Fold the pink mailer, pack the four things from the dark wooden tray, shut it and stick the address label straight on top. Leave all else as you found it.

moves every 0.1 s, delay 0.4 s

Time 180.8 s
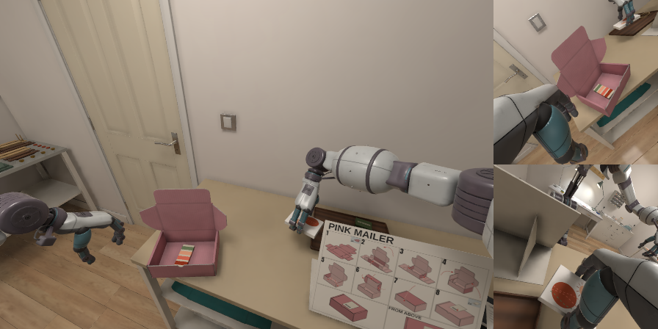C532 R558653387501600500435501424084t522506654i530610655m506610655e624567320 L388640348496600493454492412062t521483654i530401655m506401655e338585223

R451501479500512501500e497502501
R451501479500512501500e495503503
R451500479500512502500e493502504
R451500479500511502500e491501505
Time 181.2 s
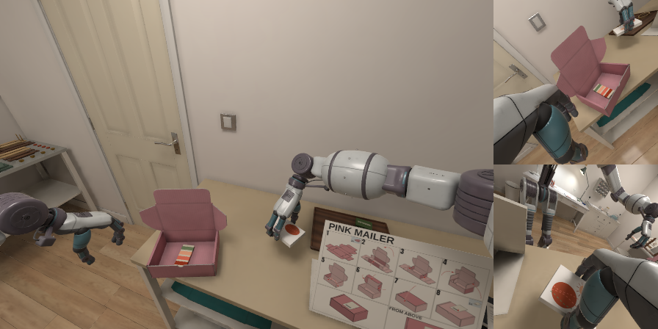C532 R534653377501600500421501438084t522506654i530610655m506610655e624568320 L388640348496600493454492412062t521483654i530401655m506401655e338585223

R451500479500511501500e488500507
R450502479500512501500e486501509
R449501481501512501500t499513500e483499511
R448501485501512501500e478498513
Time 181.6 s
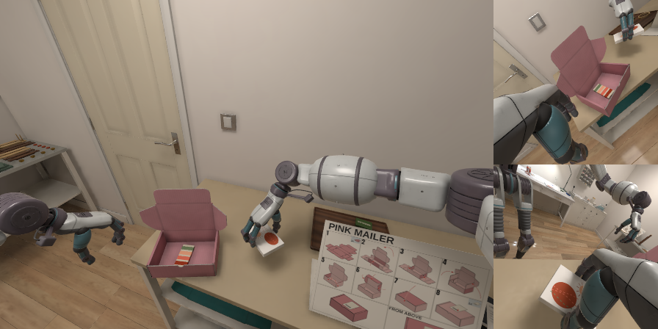C532 R516654369501600500413501451084t522506654i530610655m506610655e622568322 L388640348497600492454492412062t521483654i530401655m506401655e338585223

R448501491500512501500e472497515
R447502497500512501500e467498516
R446503501501512501500e463498517
R446503504501512501500e460497517
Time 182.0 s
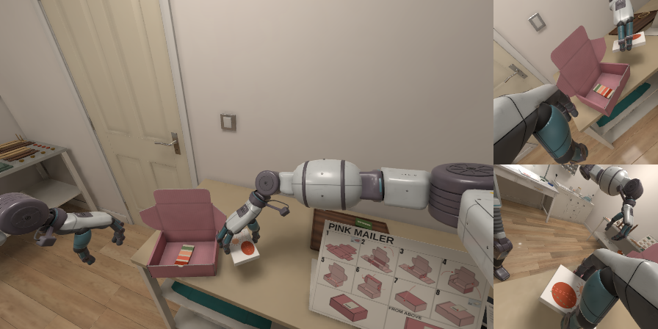C532 R495654361501600500406501467084t522506654i530610655m506610655e615568326 L388640348496600492454492412062t521483654i530401655m506401655e338585223

R447503506501512501500e458496516
R446502507501512501500e456495514
R448503507501511501500e455495512
R457503506501509501500e462496509
